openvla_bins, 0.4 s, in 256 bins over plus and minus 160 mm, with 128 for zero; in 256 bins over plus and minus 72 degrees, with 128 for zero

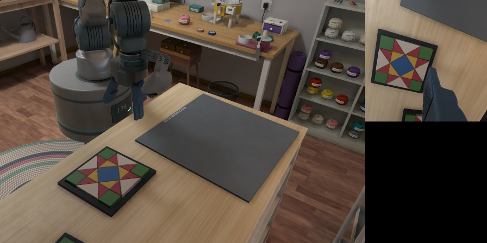R -122 -21 830, -2 85 53, 85 29 -44, 90. Base. Camera 676, 6 -82 -57

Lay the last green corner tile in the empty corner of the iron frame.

131 125 128 128 128 128 255 128 128 128
